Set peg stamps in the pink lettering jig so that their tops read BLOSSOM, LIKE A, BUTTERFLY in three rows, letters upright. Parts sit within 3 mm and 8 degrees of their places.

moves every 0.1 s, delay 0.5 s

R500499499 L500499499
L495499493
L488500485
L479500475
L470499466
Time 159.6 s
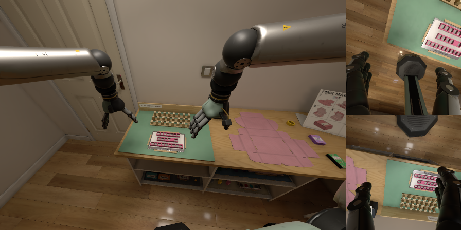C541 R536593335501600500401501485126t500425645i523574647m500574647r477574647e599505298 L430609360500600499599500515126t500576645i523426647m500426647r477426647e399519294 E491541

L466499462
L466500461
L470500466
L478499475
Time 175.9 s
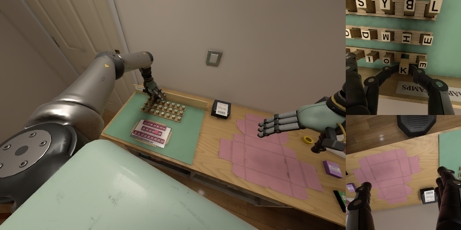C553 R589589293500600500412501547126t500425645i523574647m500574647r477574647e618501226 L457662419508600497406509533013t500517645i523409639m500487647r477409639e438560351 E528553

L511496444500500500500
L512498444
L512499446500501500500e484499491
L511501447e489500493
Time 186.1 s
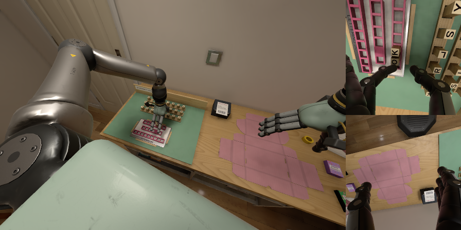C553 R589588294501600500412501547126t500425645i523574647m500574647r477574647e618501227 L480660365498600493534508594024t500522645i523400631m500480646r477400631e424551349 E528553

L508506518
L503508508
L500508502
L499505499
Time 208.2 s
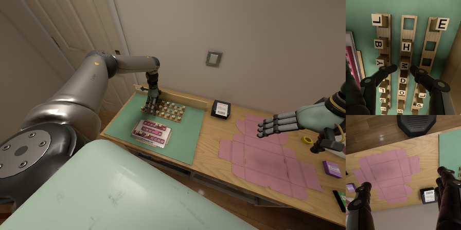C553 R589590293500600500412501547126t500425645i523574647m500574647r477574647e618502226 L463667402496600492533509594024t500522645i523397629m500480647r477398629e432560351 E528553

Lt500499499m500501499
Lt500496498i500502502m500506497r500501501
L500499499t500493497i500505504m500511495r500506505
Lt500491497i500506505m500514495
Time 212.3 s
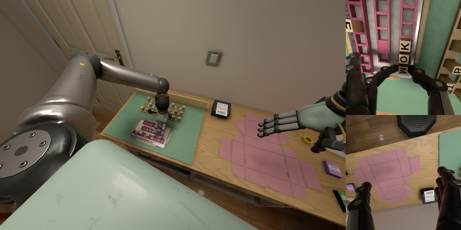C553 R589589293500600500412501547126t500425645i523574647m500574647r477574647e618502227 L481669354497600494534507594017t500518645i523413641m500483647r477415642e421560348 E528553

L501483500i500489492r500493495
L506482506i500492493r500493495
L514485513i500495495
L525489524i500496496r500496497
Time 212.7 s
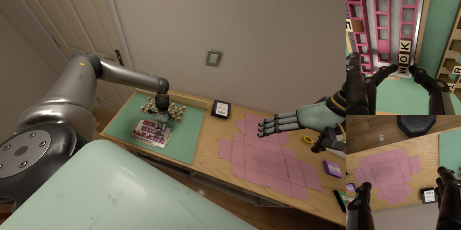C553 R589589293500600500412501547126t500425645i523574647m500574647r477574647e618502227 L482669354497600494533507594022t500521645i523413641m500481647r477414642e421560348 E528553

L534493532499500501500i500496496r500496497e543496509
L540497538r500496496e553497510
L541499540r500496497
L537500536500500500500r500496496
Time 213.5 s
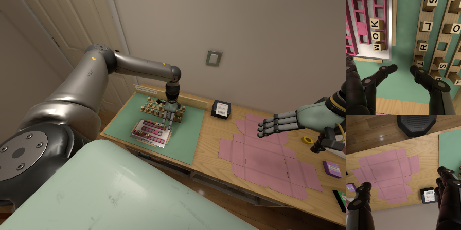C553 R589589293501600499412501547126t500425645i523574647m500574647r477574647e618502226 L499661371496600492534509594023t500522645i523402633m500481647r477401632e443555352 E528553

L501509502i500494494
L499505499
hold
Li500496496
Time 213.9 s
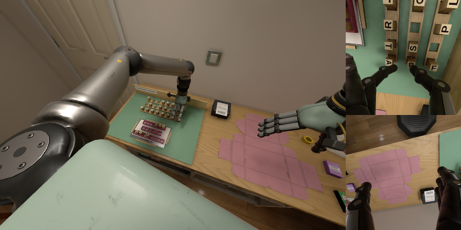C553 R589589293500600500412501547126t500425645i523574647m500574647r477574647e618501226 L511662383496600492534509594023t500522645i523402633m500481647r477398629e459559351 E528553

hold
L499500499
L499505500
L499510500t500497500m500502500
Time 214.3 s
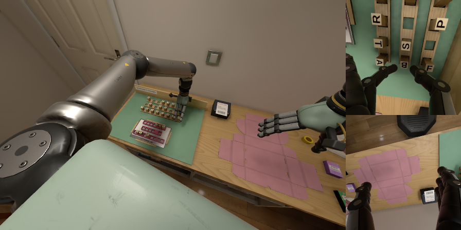C553 R589589293500600500412501547126t500425645i523574647m500574647r477574647e618501226 L512666385497600492533509594023t500522645i523401632m500481647r477399630e461560351 E528553

L499510499t500494500i500496496m500505500
L499507499
Lt500494500m500505500
Lt500498499m500501499
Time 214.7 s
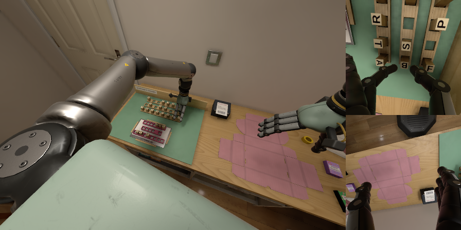C553 R589589293500600500412501547126t500425645i523574647m500574647r477574647e618501226 L512666385497600492533508594023t500522645i523401633m500481647r477399630e461560351 E528553

Lt500496498i500497497m500506497r500500499
L499500499t500493497i500499499m500512495r500503502
L499499499t500492497i500503502m500514495r500506505
L499492499t500492497i500505504r500506504
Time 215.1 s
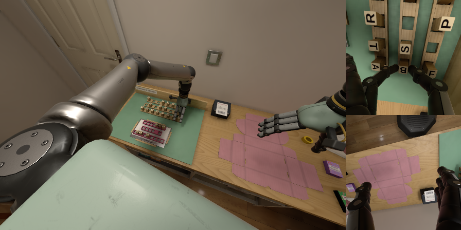C553 R589589293500600500412501547126t500425645i523574647m500574647r477574647e618501226 L512670385497600492533509594015t500517646i523402633m500484647r477399630e462563350 E528553

L499484499i500504503m500512496r500504503
L500476499i500502502r500503502
L498472498500499500500i500502501
L490476496500494500500
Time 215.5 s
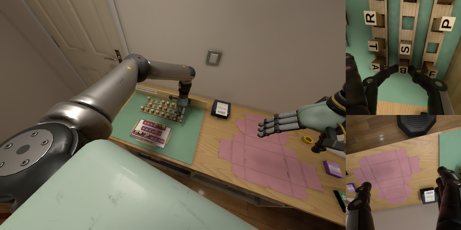C553 R589589293500600500412501547126t500425645i523574647m500574647r477574647e618501226 L512670385497600492533509594013t500516645i523405635m500485646r477405635e462563350 E528553

L480484493500487500500
L467490490500478499500i500498499r500498499e458495502
Re500499502 L455492487500470499500e448490500
L447494484500465500500e441493496
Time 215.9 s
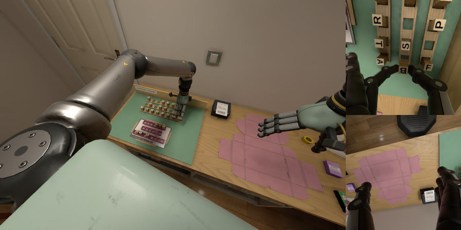C553 R589589293500600500412501547126t500425645i523574647m500574647r477574647e618501226 L512661385497600492533508594013t500516645i523410640m500485646r477412641e459558351 E528553

L445496482499463500500e439501491
L443497482499460500500e437504486
L443498483500460500500e439505480
L443500482500461500500e442504475
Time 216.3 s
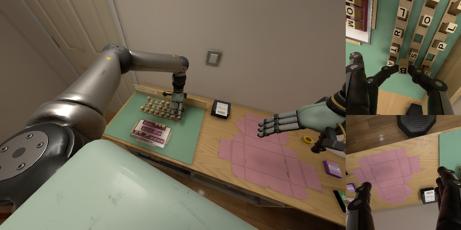C553 R589590293500600500412500547126t500425645i523574647m500574647r477574647e618502226 L501657382499600492508508599013t500516645i523414642m500485646r477412641e447556352 E528553

L445501483500461500500
L451502484500465501500
L458504486499471501500
L470505490499479501500
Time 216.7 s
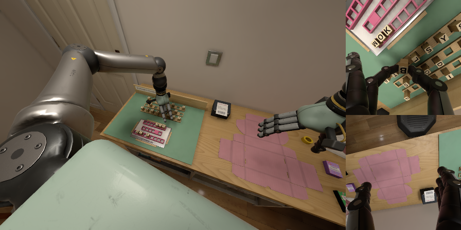C553 R589589293500600500412501547126t500425645i523574647m500574647r477574647e618501226 L475655374504600494446508584013t500516645i523412640m500485646r477411640e412555345 E528553

L481505494500486500500
L491503496500493500500
hold
hold
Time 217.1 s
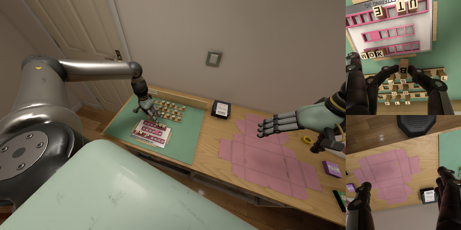C553 R589590293501600500412501547126t500425645i523574647m500574647r477574647e619502227 L455656368506600496414507550013t500516645i523412640m500485646r477411640e396557335 E528553

hold
hold
L500508499
L500518500
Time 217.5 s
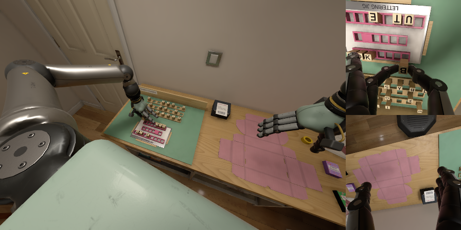C553 R590590294500600500412501547126t500425645i523574647m500574647r477574647e619502227 L448658366506600497406507533013t500516645i523412640m500485646r477411640e388558329 E528553

L499521500
L500518499t500494498m500509497
L500513498t500498499m500503499
L500508498500499500500t500501500m500499500
L500503499
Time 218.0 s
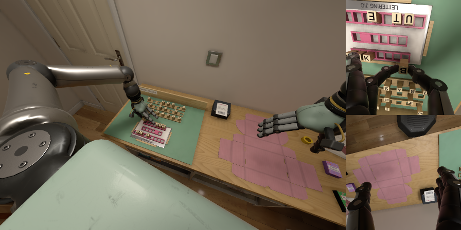C553 R589590294501600500412501547126t500425645i523574647m500574647r477574647e618502227 L448663366506600497406507534013t500516645i523412640m500485646r477411640e389559330 E528553

Lt500501500
Lt500501500m500499500
Lt500503500m500497500
Lt500504500
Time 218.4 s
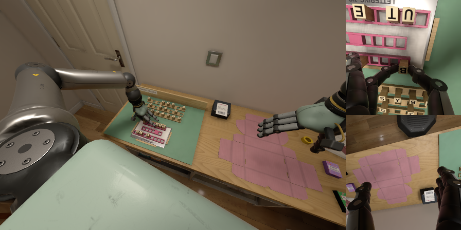C553 R589590293501600500412501547126t500425645i523574647m500574647r477574647e618502227 L448669366506600496406507533015t500517645i523412640m500484647r477411640e390561331 E528553

Lt500503500i500497498r500497498
L500498499i500494496r500493495
L500491498r500490493
L501483500i500495496r500492493
L506482507i500496497r500493494
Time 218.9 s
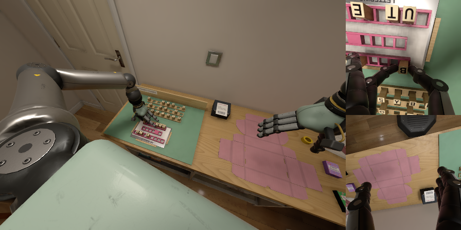C553 R589590294501600500412501547126t500425645i523574647m500574647r477574647e618502227 L447669366506600496406507533019t500519645i523412640m500482647r477411640e391561331 E528553

L512485515i500496497m500499500r500493494
L519489527i500496497e524496519
L525493536i500496496r500496496e535495525
L530495544500501499500i500496496r500499499
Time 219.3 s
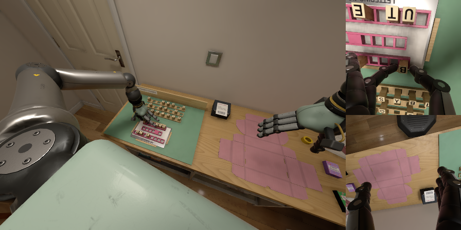C553 R589590294501600500412501547126t500425645i523574647m500574647r477574647e618502227 L447667366506600496406507533023t500521645i523407637m500481647r477404635e390560330 E528553

L532496547i500494494
L532498547
L532499547
L529502542i500495495
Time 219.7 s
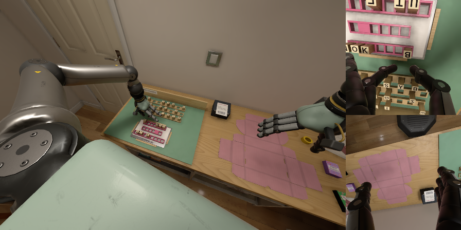C553 R590590294501600500412501547126t500425645i523574647m500574647r477574647e619502227 L452662373506600496406507533024t500521645i523404635m500480647r477399630e395559335 E528553

L524504535502499499500
L517505525
L510506516501500500500
L504508508
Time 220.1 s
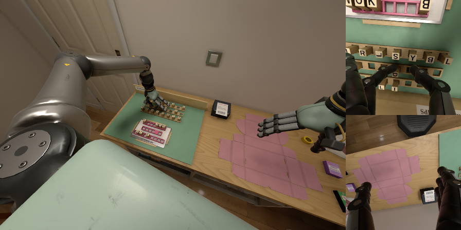C553 R589590293501600500412501547126t500425645i523574647m500574647r477574647e618501226 L467661396507600495406509534024t500521645i523402634m500480647r477398629e421559348 E528553

L501508502
L499505499
hold
hold
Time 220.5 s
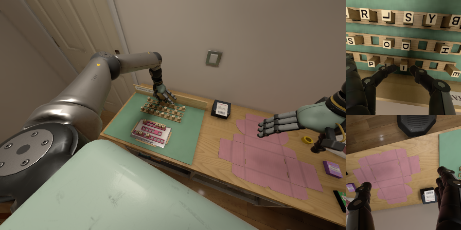C553 R589590293500600500412501547126t500425645i523574647m500574647r477574647e618501226 L476663409508600496406509533024t500521645i523402633m500480647r477398629e436562351 E528553

hold
L500505498
L500511499500501500500t500498500m500502500
L499511499t500494500m500505500
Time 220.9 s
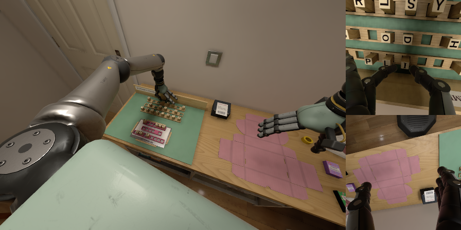C553 R589590293500600500412501547126t500425645i523574647m500574647r477574647e618501226 L477666412508600496406509533024t500521645i523402633m500480647r477398629e443565351 E528553

L500507499m500505500
Lt500494500m500505500
Lt500499500m500502500
Lt500497499i500496496m500505498r500501501
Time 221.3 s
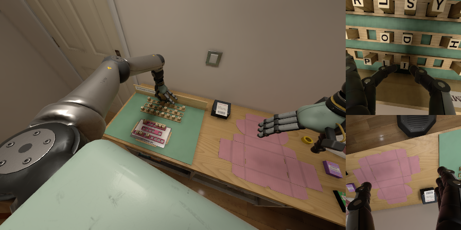C553 R589590293500600500412501547126t500425645i523574647m500574647r477574647e618501226 L477668412508600496406509534024t500521645i523402633m500480647r477398629e444567351 E528553

Lt500494497i500498499m500511495r500504503
L500498498t500491496i500502502m500514494r500506505
L500492498i500505504m500512495r500506505
L499485498i500507505m500512496r500506505
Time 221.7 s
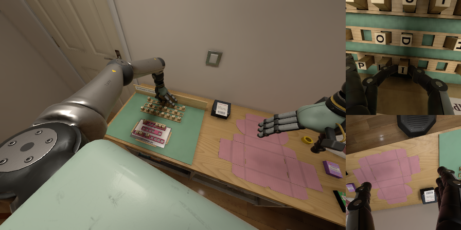C553 R589590293500600500412501547126t500425645i523574647m500574647r477574647e618501226 L477671412508600496406509534015t500517645i523402633m500484647r477398629e445568351 E528553

L499476497i500506504r500506505
L499472496i500504503r500507505e492481501
L496476490i500506504m500513495
L492484480
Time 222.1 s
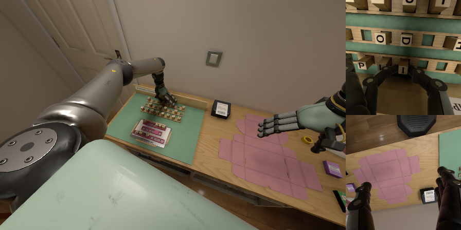C553 R589590293500600500412501547126t500425645i523574647m500574647r477574647e618501226 L477671412508600496406509534013t500516645i523403634m500485646r477402633e445567351 E528553

L487490469i500502501r500503502
L483492459i500501500r500503502
L480493452
L479495448500500501500i500503502
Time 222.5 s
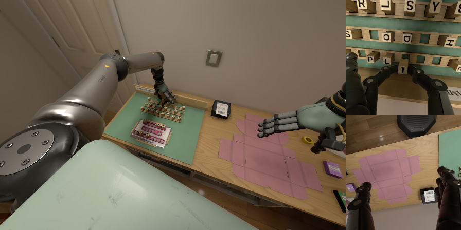C553 R589590293500600500412501547126t500425645i523574647m500574647r477574647e618501226 L477662412508600497406509534013t500516645i523409639m500485646r477408638e441562351 E528553

L479497447i500505502
L479498446e460498479
L478500446e463498478
L479501447i500504502
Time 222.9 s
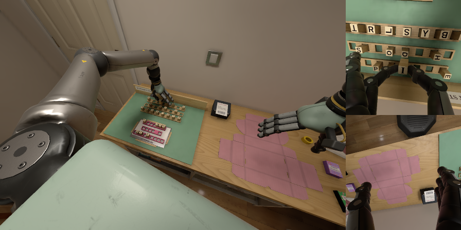C553 R589589293500600500412501547126t500425645i523574647m500574647r477574647e618501226 L471656397508600497406508534013t500516645i523414641m500485646r477413641e416557346 E528553

L481502452499500501500
L484503459
L489505471
L493506481
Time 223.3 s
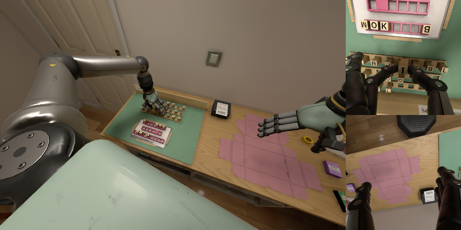C553 R589589293500600499412501547126t500425645i523574647m500574647r477574647e618501226 L462655374507600498406507534013t500516645i523419644m500485646r477414642e397556336 E528553

L497503490
hold
L500499499
hold
